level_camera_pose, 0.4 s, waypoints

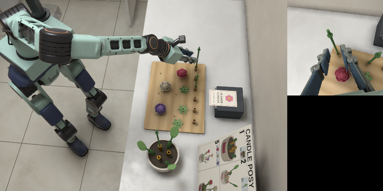R 134 1021 752, 65 71 29, 41 0 -91, 30. Camera 1162, -6 87 48, 100 7 0
R534755438565571529541500409030

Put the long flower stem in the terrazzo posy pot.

R541763441
